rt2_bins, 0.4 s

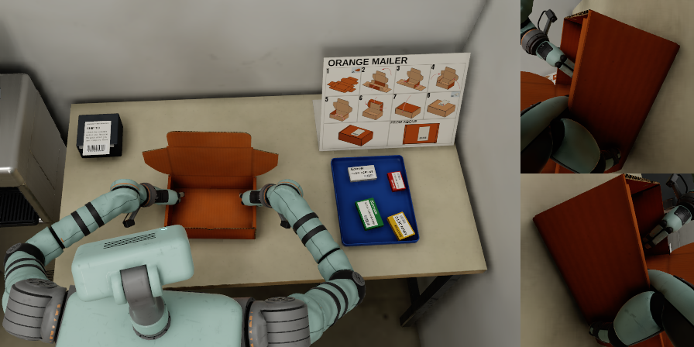R 507 -161 20, 47 -6 -88, -2 100 -7, 7, tips 12 29 104, 17 49 104, 3 49 105. L 491 78 26, 49 4 -87, -7 100 0, 4, tips 10 -32 101, 16 -48 103, 4 -49 103. Base. Camera -238 -185 1572, 47 1 -88, 6 -100 3

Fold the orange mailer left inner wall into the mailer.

0 128 128 128 128 128 128 255 127 128 128 128 128 128 128 128 128 128 128 125 128 128 128 255 127 138 134 129 121 132 128 125 130 128 128 128
